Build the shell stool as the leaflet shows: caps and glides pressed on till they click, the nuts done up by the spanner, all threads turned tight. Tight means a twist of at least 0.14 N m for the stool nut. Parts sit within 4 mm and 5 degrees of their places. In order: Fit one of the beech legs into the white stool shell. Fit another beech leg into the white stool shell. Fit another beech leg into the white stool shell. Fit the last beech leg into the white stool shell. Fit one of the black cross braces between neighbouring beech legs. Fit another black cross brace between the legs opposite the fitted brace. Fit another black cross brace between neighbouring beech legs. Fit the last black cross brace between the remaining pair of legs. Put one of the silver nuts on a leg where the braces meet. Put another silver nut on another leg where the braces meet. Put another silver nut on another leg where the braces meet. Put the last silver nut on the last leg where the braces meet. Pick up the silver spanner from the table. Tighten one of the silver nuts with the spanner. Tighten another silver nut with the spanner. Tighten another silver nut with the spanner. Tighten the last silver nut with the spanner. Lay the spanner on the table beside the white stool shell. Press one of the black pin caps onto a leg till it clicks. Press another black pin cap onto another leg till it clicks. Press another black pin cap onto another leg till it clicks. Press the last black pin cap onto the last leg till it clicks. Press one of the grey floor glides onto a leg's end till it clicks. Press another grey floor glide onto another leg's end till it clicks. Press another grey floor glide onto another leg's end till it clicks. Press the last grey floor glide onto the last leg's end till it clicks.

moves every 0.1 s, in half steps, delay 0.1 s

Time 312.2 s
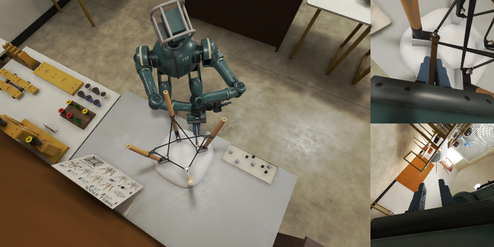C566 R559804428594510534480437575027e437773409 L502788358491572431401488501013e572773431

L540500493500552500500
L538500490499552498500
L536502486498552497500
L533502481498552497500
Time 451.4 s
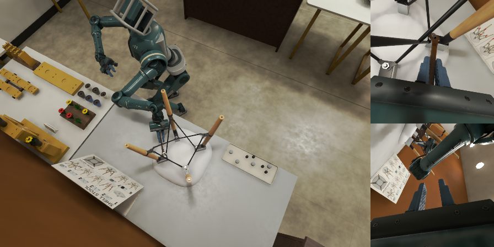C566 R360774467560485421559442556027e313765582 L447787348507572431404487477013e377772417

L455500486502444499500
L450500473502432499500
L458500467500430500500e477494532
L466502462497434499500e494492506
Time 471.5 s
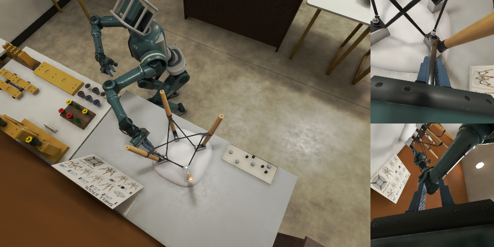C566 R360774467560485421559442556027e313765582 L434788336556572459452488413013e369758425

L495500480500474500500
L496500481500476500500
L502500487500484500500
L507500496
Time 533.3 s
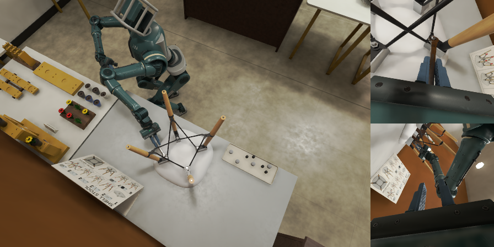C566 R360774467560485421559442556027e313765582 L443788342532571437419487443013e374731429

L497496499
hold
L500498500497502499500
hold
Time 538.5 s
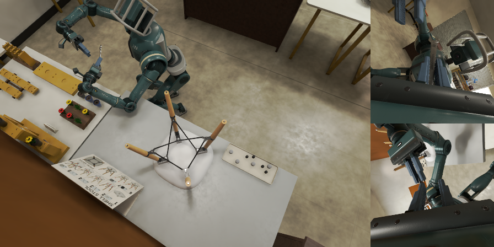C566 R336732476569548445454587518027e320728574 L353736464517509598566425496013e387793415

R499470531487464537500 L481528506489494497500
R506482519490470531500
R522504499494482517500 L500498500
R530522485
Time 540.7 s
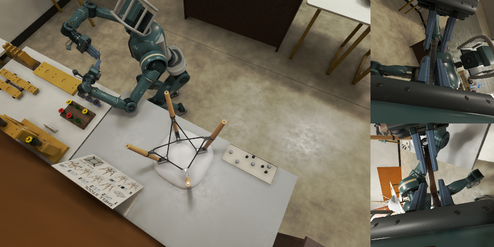C566 R349740473568559456433575498017e320728569 L351740465514514598565424501013e387793415

hold
hold
hold
L500502500500500500510
L501502502
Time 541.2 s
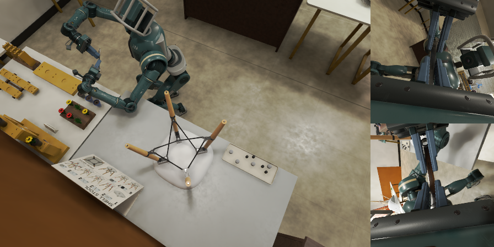C566 R349740473568559456433575498013e320728569 L351740465514514598565424501013e387793415

hold
hold
hold
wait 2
L502502508
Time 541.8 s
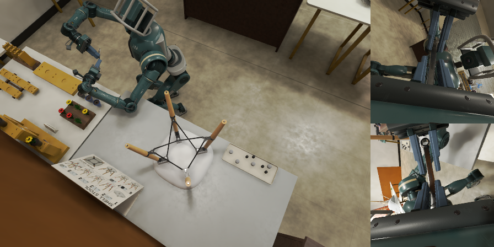C566 R349740473568559456433575498013e320728569 L351740466514514598565424501023e387793415

L504504514501498502500
L505506518501496502500
L505504516501496502500
hold
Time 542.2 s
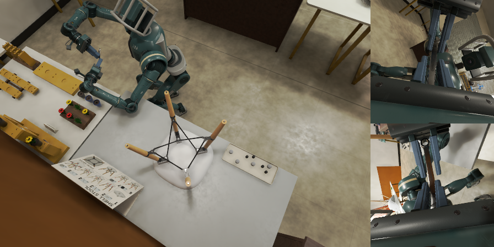C566 R349740474568559457433575498013e320728569 L352741468512513598566425502023e389795415

L501500509
L500500507500500500478
hold
hold
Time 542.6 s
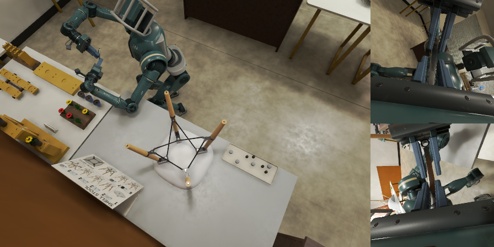C566 R349740474568559457433575498013e320728569 L352741468512513598566425502014e389796415

hold
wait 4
R502500496497502499515
R501500497
R501500497500500500500 L500500504
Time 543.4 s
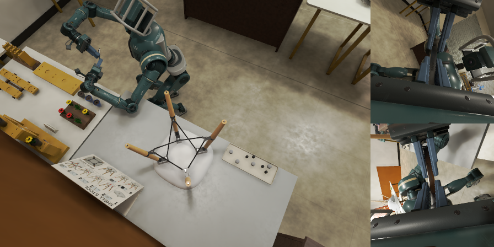C566 R349740474568559456433575498020e320728569 L352741469512513598566425502013e388796416

R500500500
R500500500
hold
hold
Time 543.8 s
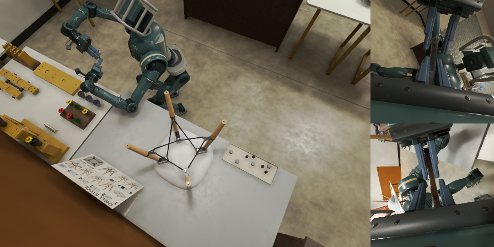C566 R349740473568559456433575498028e320728569 L352741469512513598566425502013e389796415

hold
R480482514e504490507 L511496498494494501500
R461466529e505488516 L522490499488486503500
R461460548494496497500e498500533 L533486497482478505500
R467464567486494492500 L539482496480472505500
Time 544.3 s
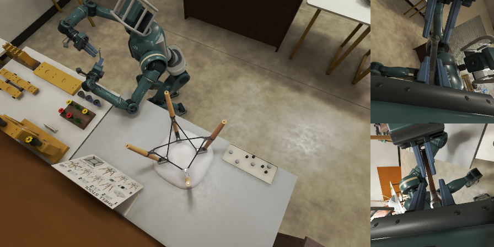C566 R344735478568559456434575497028e321727573 L355740469504520598567427512013e393793411

R476468587477492488500 L541482495480472505500
R487472598471488486500 L536482495481474506500
R492480586475490489500 L530486496482478505500
R494486566482492492500 L523490496488484503500
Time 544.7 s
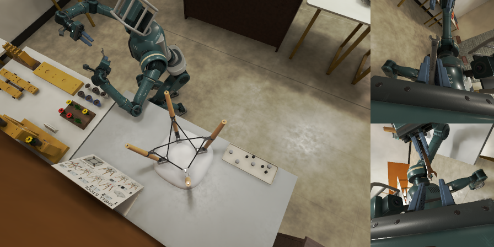C566 R339728497575544451441578479028e319735590 L363736468483534592565433537013e400786403

R498492536 L514494496494490501500
R499498510497498499500
hold
hold
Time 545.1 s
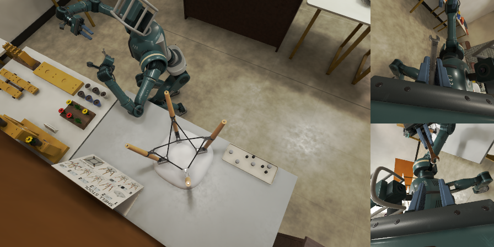C566 R339727503578539451443578473028e319738594 L366735468476538590563436544013e402784401

hold
B494499499
B484497499
R504498502 B473494500
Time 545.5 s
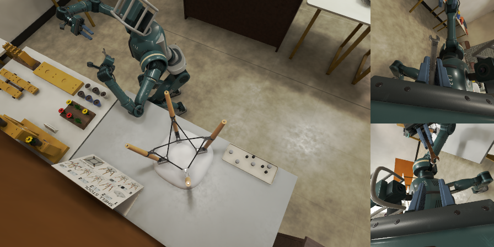C566 R341727505578539451443578473028e321738596 L368735469477538590563435543013e405784403

B463492500
B455491499
B447490499
B441488499
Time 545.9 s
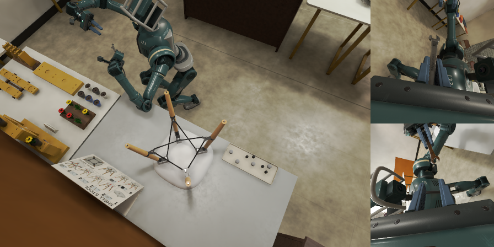C566 R357727516578539451443578473028e338738607 L384735480477538590563436543013e421784414

B437487499
B436487498
B437488498
B439488499
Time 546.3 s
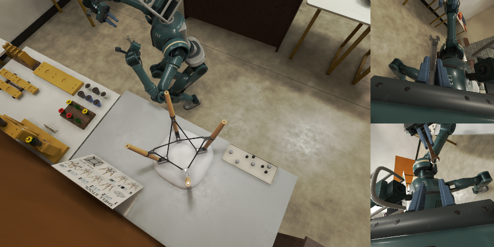C566 R381727532577539450443578473028e362738623 L408735496477538590563436543013e444784430

B443488499
B449489499
B456491499
B465493500
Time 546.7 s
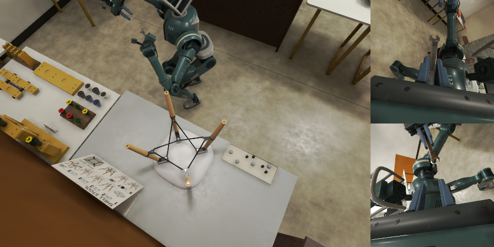C566 R401727546577539450443578473028e382738636 L428735510478538590564436543013e463784443

B475495500
B486497500
B495500499
B499502500
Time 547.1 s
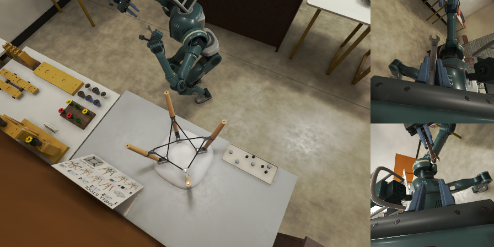C566 R407727550577539450443578474028e389737641 L434735514478538590564436543013e470784447

B498505500
B495507500
B492510500
B490512500
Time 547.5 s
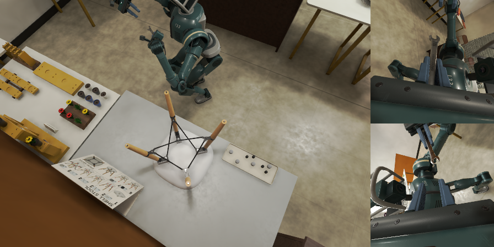C566 R410727547577539450443578474028e391737638 L437735512478538590564436543013e472784445

B489515500
B488517500
B486520500
B484522500
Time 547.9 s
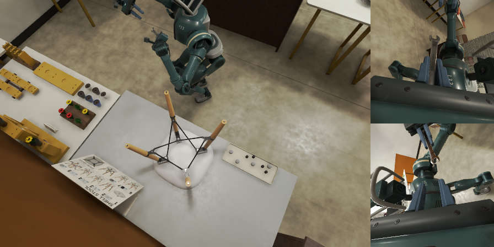C566 R418727542577539450443578474028e399738633 L445735507478538590564436543013e480784440

B482524500
B481525499
B480528499
B478530500
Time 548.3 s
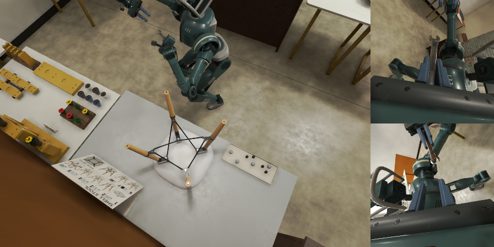C566 R429727535577539450443578474028e411738626 L456735499478538590564436543013e492784432

B477531500
B476533500
B475534500
B474536500
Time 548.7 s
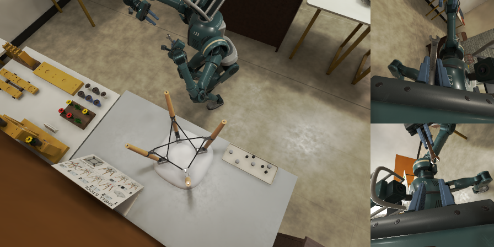C566 R445727525577539450443578474028e426738616 L472735490478538590564436543013e507784423

B473537500
B473537500
B472538499
B472539499
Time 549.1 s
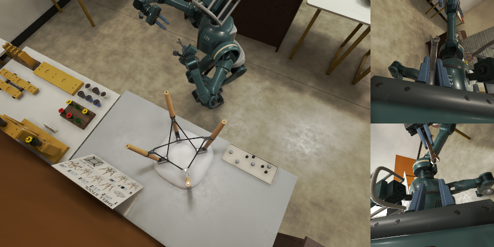C566 R462727515577539450443578474028e444738606 L489735479478538590564436543013e524784412

B472539500
B472539500
B471539500
B471539500
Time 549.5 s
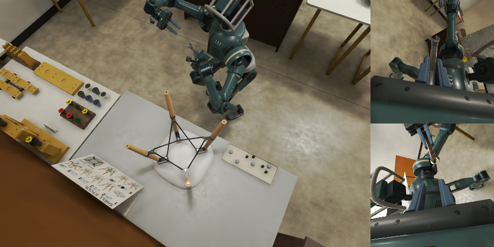C566 R480727503577539450443578474028e462738594 L507735467478538590564436543013e542784400

B472539500
B472538499
B472538499
B473537500
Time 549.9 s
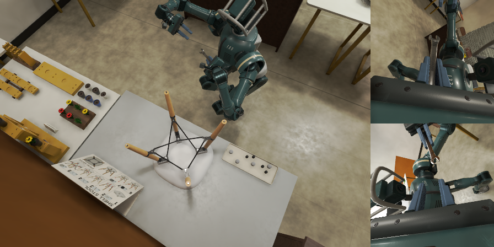C566 R498727492577539449443578474028e480738583 L525735456478538590564436542013e560784389

B474536500
B475535500
B476533500
B477532500
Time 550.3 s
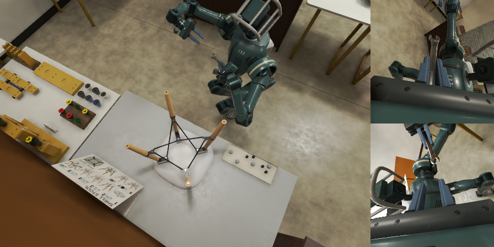C566 R514727481577539449443578474028e496738573 L541735445478538590564436542013e576784379

B478530500
B479529500
B480527500
B482524499
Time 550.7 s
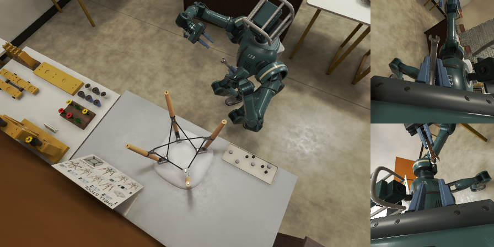C566 R528727473577539449443578474028e509737564 L555735437478538590564436542013e590784370

B484522499
B485520500
B487518500
B489516500
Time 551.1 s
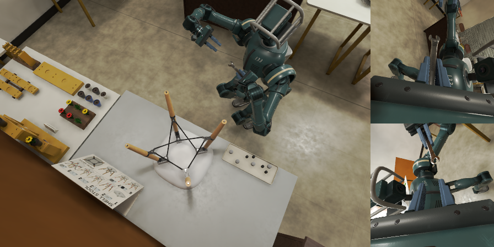C566 R537727467577539449443578474028e519738558 L564735431478538590564436542013e599784364

B490513500
B492511500
B494508500
B496505500
